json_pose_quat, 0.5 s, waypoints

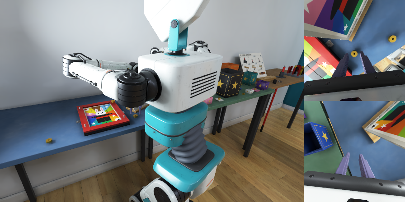R 472 -273 905, 1 0 -100, 66 75 0, 34. L 338 2 859, 0 0 -100, -71 -70 0, 41. Base. Camera -342 532 1323, 65 -63 -42, -69 -72 3
{"right": {"position": [0.472, -0.273, 0.905], "rotation": [0.004, 0.351, 0.936, 0.001], "gripper": 0.034}, "left": {"position": [0.338, 0.002, 0.859], "rotation": [0.002, 0.923, -0.385, 0.000], "gripper": 0.041}, "base": [0.000, 0.000, 0.000]}

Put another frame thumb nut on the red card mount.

{"right": {"position": [0.290, -0.240, 0.911], "rotation": [0.000, 0.312, 0.950, 0.000]}, "left": {"position": [0.338, 0.003, 0.859], "rotation": [0.002, 0.923, -0.385, 0.001]}}
